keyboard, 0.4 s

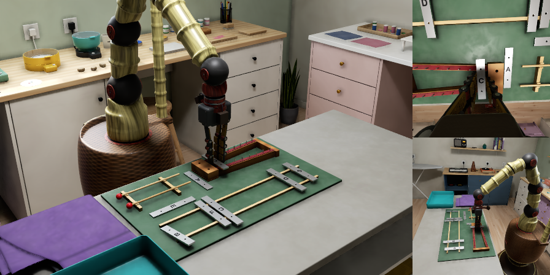R 17 730 1376, 0 100 1, -80 0 -60, 21. Base. Camera 789, -1 44 90, 100 1 0

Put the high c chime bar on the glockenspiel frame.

> a1 f1 z15
